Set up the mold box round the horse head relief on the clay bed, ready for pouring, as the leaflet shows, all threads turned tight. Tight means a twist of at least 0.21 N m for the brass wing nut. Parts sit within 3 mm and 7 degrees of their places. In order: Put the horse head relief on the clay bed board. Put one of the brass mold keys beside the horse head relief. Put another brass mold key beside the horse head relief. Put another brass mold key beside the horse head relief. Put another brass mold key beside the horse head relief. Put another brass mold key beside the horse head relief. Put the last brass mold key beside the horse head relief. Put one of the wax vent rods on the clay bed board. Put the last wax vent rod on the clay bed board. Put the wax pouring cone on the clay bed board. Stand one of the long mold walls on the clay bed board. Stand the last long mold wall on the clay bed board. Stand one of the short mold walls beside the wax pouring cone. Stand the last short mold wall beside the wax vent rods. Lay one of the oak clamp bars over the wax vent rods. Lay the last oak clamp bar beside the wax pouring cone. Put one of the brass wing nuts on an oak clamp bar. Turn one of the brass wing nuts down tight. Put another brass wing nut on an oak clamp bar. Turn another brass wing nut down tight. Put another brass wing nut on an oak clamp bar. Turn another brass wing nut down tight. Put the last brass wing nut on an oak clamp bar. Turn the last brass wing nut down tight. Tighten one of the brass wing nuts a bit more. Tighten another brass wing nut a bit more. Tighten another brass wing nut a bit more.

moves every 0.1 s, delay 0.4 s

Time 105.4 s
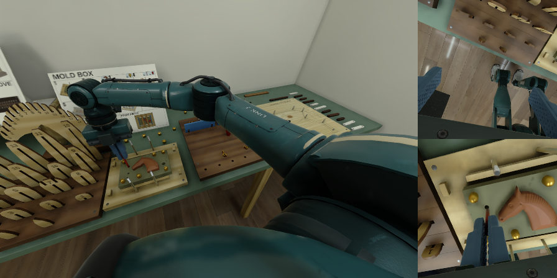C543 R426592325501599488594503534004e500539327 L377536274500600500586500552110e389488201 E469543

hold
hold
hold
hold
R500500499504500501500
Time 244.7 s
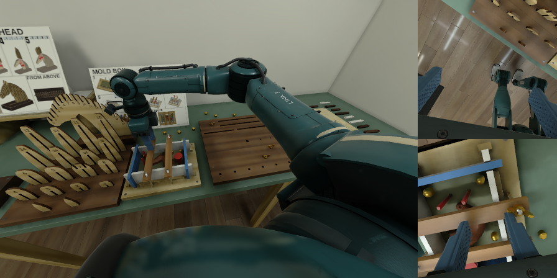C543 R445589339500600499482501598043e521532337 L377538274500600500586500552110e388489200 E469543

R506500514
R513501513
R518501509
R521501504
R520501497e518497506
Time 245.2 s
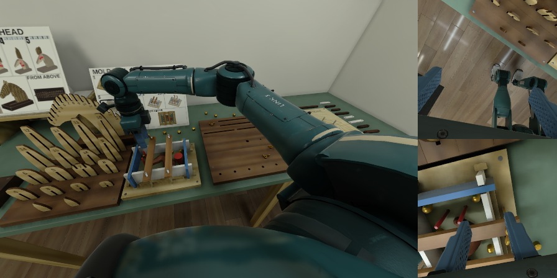C543 R440589342500600498481502598042e515533335 L377538274500600500586500552110e388489200 E469543

R514500491e514495504
R506500487
R499500485
R491500485
R486500488
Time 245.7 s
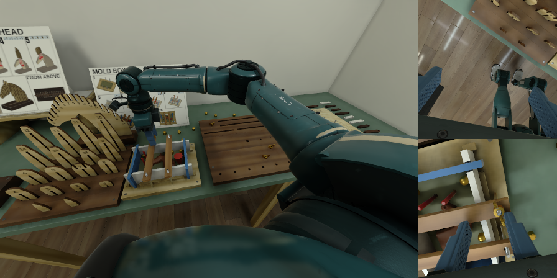C543 R447590345499600499481501598043e523533337 L377538274500600500586500552110e388489200 E469543

R482500494
R480500498
R483500504
R488500510
R496500514
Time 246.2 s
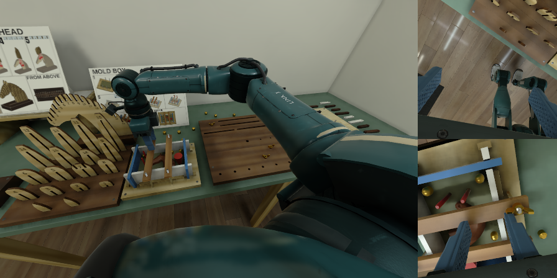C543 R446590339500600499482501598043e522532337 L377538274500600500586500552110e388489200 E469543

R502500513
R504500510
hold
hold
hold
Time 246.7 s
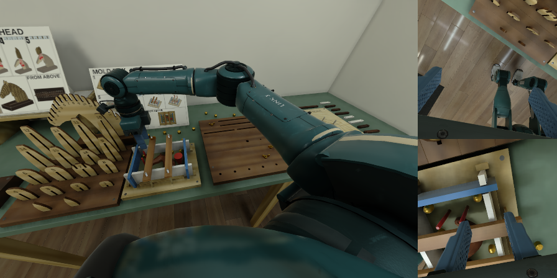C543 R440590341500600498481502598042e515533335 L377538274500600500586500552110e388489200 E469543

R501493502
R503485501
R513480500501496500500
R527481499500490500510e527486508
R544490499500484500500
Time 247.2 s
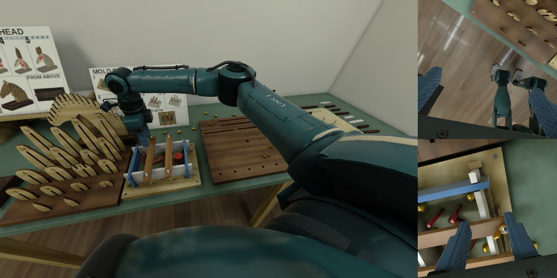C543 R440590344499600498481502598042e516533335 L377538274500600500586500552110e388489200 E469543

R556499498500480499500
R562505498500477499500
R562506497499477499500
R562506497499477499500
R562505497499477499500e561503494
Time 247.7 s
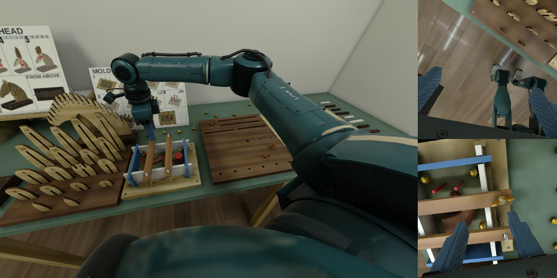C543 R451581344499600499468500595052e527528338 L377537274501600500586499552110e389489200 E469543

R563505497499477499500
R563505497499477499500
R562506498500477499500
R562506498500477499500
R562506497499477499500
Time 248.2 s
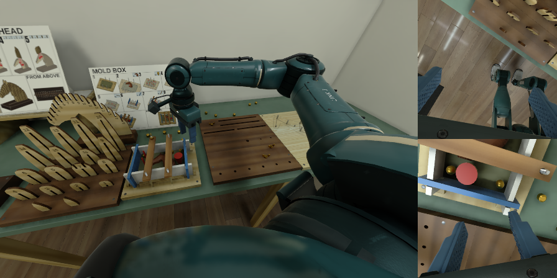C543 R483584343500600500433500574052e559531339 L377537274501600500586499552110e389489200 E469543

R562505497499477499500
R562505497499477499500
R561505497500478500500
R560507498500478500500
R556511498500479499500
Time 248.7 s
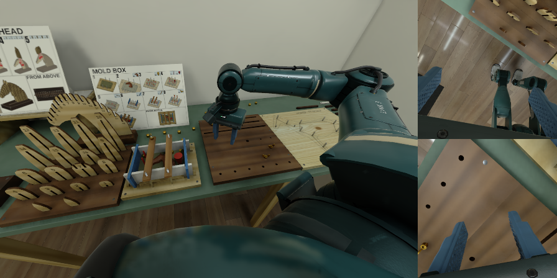C543 R516587342500600500409500541052e590535327 L377537274500600500586499552110e388489200 E469543

R542518498499484499500
R528524499499489499500
R514527500500494500500
R507526500e502503495
R502516500
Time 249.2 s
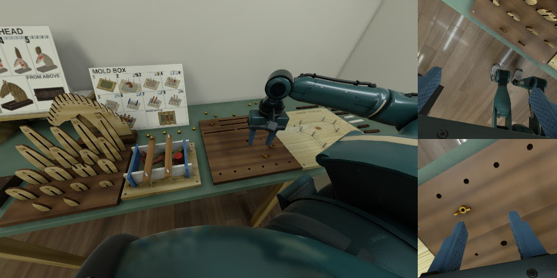C543 R547590341500600500400500502052e613539302 L377537274500600500586500552110e388489200 E469543

hold
hold
hold
R500507500500499500494
R501514500
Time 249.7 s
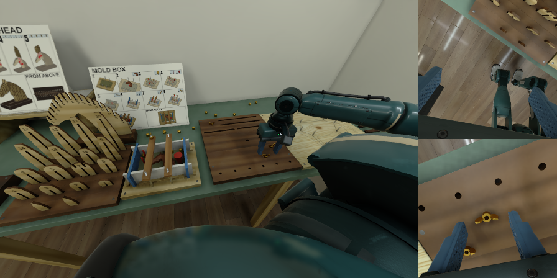C543 R555602340500600500400500492052e616539296 L377537274500600500586500552110e389488200 E469543

R502517500
R501514500
R500509500
hold
hold
